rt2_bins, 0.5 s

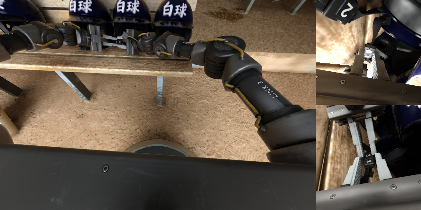R 711 249 45, 45 86 -25, 56 -6 82, 30. L 716 281 43, 49 -78 -40, 57 -6 82, 18. Head 4 59. Camera 118 5 394, 51 3 -86, 7 -100 0

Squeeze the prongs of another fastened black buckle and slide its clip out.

0 128 128 128 128 128 128 255 128 128 128 128 128 128 255 128 128
